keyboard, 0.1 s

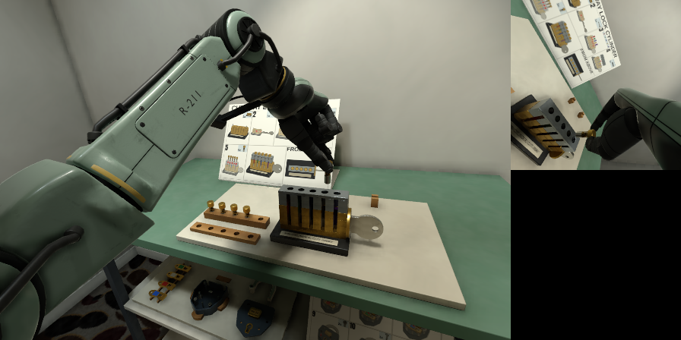R 121 161 433, 49 85 -16, 41 -7 91, 5, tips 19 37 149, 22 68 151, 8 54 76, -13 52 67. Camera 358, -4 36 93, 100 10 0

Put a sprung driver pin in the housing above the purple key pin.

> d5 f4 s3 x5
